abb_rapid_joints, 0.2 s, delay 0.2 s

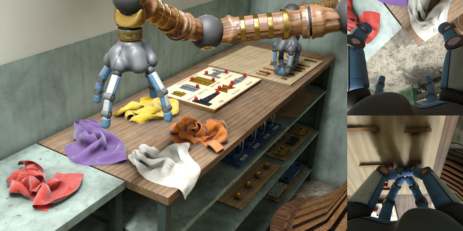R joints 84 78 -108 138 68 -87 -70, 430 -346 27, 0 0 -100, -60 80 0, 7, tips 0 -14 178, 13 0 178, 0 13 178, -13 0 178. L joints 19 78 61 80 -71 -115 -1, 520 799 259, 0 0 -100, 0 -100 0, 195, tips 0 110 179, 110 0 179, 0 -110 179, -110 0 179. Torso joints 276. Base. Camera -95 1694 746, 43 -79 -43, -87 -49 2
T_ROB_R: MoveAbsJ [83.7,77.9,-108.3,137.8,68.2,-86.9,-70.3], vmax, fine, tool0;
T_ROB_R: g_MoveTo 6.8;
T_ROB_R: Set_thumb [0.0,-13.9,177.7];
T_ROB_R: Set_index [13.1,-0.3,178.0];
T_ROB_R: Set_middle [0.2,12.5,177.8];
T_ROB_R: Set_ring [-13.3,-0.3,178.0];
T_ROB_L: MoveAbsJ [19.1,77.8,61.0,79.8,-71.0,-115.4,-1.4], vmax, fine, tool0;
T_ROB_L: g_MoveTo 195.4;
T_ROB_L: Set_thumb [0.0,109.7,178.8];
T_ROB_L: Set_index [109.8,0.0,178.8];
T_ROB_L: Set_middle [0.0,-109.8,178.8];
T_ROB_L: Set_ring [-109.8,0.0,178.8];
Set_torso [276.0];
Set_base [0.0,0.0,0.0];

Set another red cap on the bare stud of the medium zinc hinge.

T_ROB_R: MoveAbsJ [81.8,79.4,-103.8,138.8,72.5,-89.0,-68.5], vmax, fine, tool0;
T_ROB_R: g_MoveTo 0.0;
T_ROB_R: Set_thumb [0.0,7.3,163.7];
T_ROB_R: Set_index [-19.9,0.4,153.5];
T_ROB_R: Set_middle [0.3,-19.8,153.5];
T_ROB_R: Set_ring [19.7,-0.3,153.5];
T_ROB_L: MoveAbsJ [19.1,77.8,61.0,79.7,-71.0,-115.4,-1.3], vmax, fine, tool0;
Set_base [-0.1,0.0,0.0];
